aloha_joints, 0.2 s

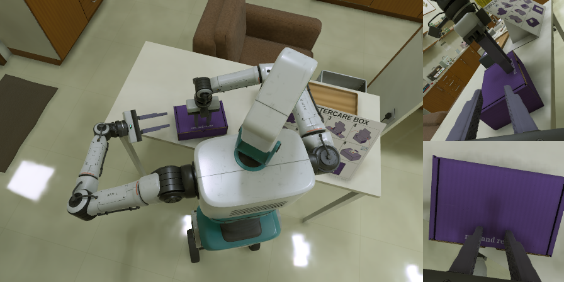R joints 104 -3 -106 87 -75 74 -94, 391 82 88, 0 0 -100, 0 -100 0, 39. L joints -3 69 -10 99 -34 64 -126, 411 240 126, 21 -95 -23, -85 -6 -53, 39. Torso joints 389. Base. Camera -212 207 1165, 42 -12 -90, -18 -98 5
[-0.046, 1.208, -0.179, 1.728, -0.585, 1.120, -2.206, 0.31, 1.813, -0.051, -1.854, 1.517, -1.301, 1.297, -1.642, 0.31, 0.389, 0.000, 0.000, 0.000]

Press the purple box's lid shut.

[0.037, 1.268, -0.273, 1.736, -0.569, 1.092, -1.896, 0.31, 1.800, -0.053, -1.864, 1.517, -1.311, 1.285, -1.640, 0.31, 0.389, 0.000, 0.000, 0.000]
